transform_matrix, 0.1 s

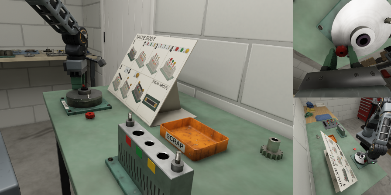R 462 283 66, 0 0 -100, -59 -80 0, 33. Camera 154 -492 297, 62 72 -33, 77 -64 4
matrix: 0.805 -0.593 0.003 0.462 -0.593 -0.805 -0.005 0.283 0.005 0.002 -1.000 0.066; gripper: 0.033

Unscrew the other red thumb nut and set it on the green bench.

matrix: 0.396 -0.918 0.000 0.465 -0.918 -0.396 -0.006 0.285 0.005 0.002 -1.000 0.065
